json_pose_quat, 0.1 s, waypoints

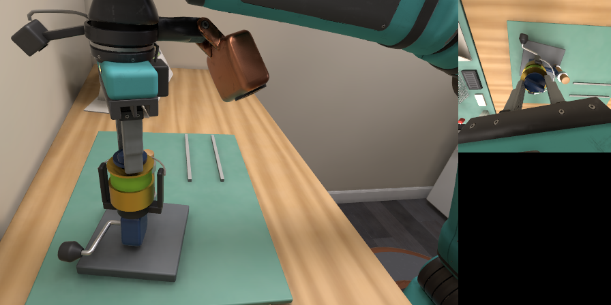R 799 -253 195, 0 0 -100, -10 -99 0, 41. Base. Camera 881 82 408, -49 -70 -52, -85 51 11
{"arm": {"position": [0.799, -0.253, 0.195], "rotation": [0.000, 0.999, -0.051, -0.001], "gripper": 0.041}, "base": [0.000, 0.000, 0.000]}

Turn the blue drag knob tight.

{"arm": {"position": [0.800, -0.253, 0.195], "rotation": [0.000, 0.998, -0.055, -0.001], "gripper": 0.029}}
